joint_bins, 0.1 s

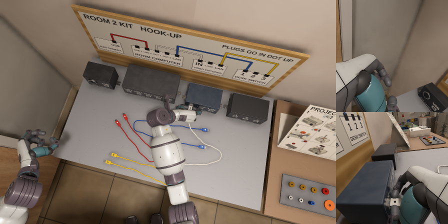R joints 31 8 -12 82 -39 -96 135, 737 -377 33, 56 -29 -78, -48 -88 -2, 4, tips 20 42 132, 29 77 135, 9 56 78. L joints 23 46 -24 137 5 -87 115, 599 238 281, 60 -40 -69, -55 -84 0, 14, tips 24 -34 134, 26 -82 136, 9 -55 93. Torso joints 556. Base. Camera 396 -221 1160, 28 -3 -96, -10 -100 0

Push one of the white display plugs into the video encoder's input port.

127 128 128 130 128 127 128 0 128 128 128 128 128 128 128 128 128 128 128 128 128 128 128 128 29 128 128 128 128 128 128 128 128 128 128 128 128 128
